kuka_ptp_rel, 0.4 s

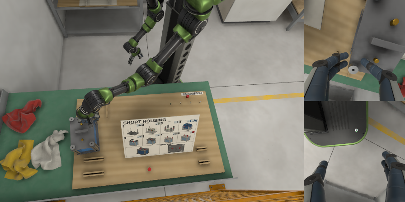R joints 1 -28 84 0 -95 0, 129 -221 549, 0 0 -100, 100 0 0, 126, tips 0 -75 146, 12 74 147, -12 74 147. L joints 3 48 67 13 -77 162, 779 238 1007, 0 0 -100, 96 -28 0, 29, tips 0 24 146, 12 -22 146, -12 -23 147. Torso joints 603. Base. Camera 779 688 2075, -30 -29 -91, -79 62 7

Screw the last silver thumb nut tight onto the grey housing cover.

R: PTP_REL {A1 -0.18, A2 -0.01, A3 0.01, A4 0.09, A5 -0.01, A6 0.17}
L: PTP_REL {A1 -1.88, A2 0.42, A3 -0.94, A4 -1.13, A5 0.86, A6 1.58}
L: GRIP(28.4)
L: SET_middle({middle_x 0.0, middle_y 0.0, middle_z -0.9})
